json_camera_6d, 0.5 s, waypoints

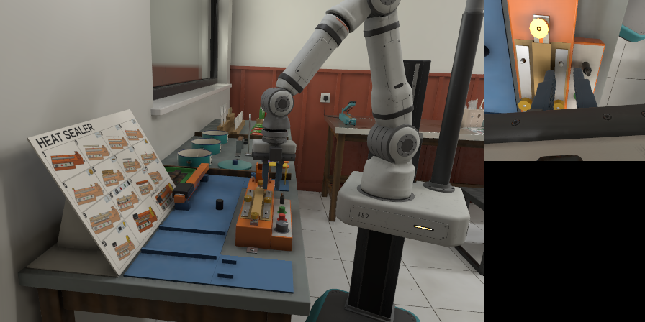R 80 64 943, -4 96 27, 100 3 6, 22. Base. Camera 1201, 3 -96 -27
{"arm": {"position": [0.080, 0.064, 0.943], "rotation": [-0.050, -0.269, 0.962, 0.998, 0.028, 0.060], "gripper": 0.022}, "base": [0.000, 0.000, 0.000]}

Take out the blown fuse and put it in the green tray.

{"arm": {"position": [0.113, 0.064, 0.938], "rotation": [0.116, -0.262, 0.958, 0.993, 0.067, -0.101], "gripper": 0.022}, "base": [0.000, 0.000, 0.000]}
